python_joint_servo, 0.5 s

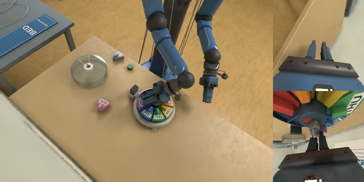R joints -42 40 47 -45 -98 102, 583 27 907, 33 -64 -70, 89 46 0, 11. L joints 16 -23 120 0 -44 -89, 455 325 890, 77 22 -60, 57 19 80, 21. Torso joints 707. Base. Camera 1006 78 1677, -51 -12 -85, -34 94 7
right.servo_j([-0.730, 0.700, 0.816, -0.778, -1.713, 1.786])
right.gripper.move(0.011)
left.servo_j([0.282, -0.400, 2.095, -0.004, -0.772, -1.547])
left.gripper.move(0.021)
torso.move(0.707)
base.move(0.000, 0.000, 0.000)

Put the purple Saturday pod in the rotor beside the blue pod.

right.servo_j([-0.734, 0.705, 0.795, -0.783, -1.701, 1.803])
right.gripper.move(0.000)
